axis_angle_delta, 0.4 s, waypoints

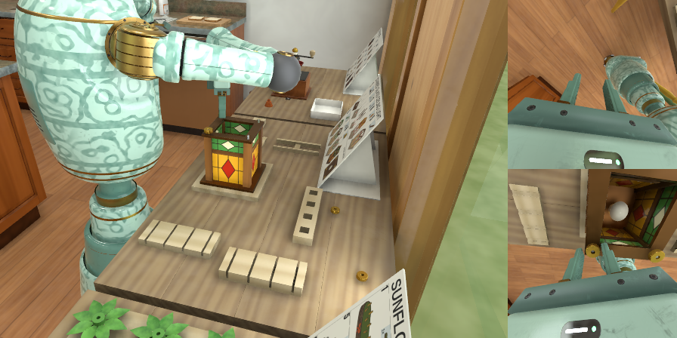R 343 -77 1002, -1 0 -100, -51 -86 0, 33. L 302 406 1042, 2 0 -100, -16 -99 -1, 42. Base. Camera -228 -1060 1468, 50 70 -51, 82 -57 3

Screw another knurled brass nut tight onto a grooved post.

right position: -0.1 0.0 0.0; rotation: 0.01 0.00 1.00 52.2
left position: 0.0 0.0 0.0
base: 0.0 0.0 0.0
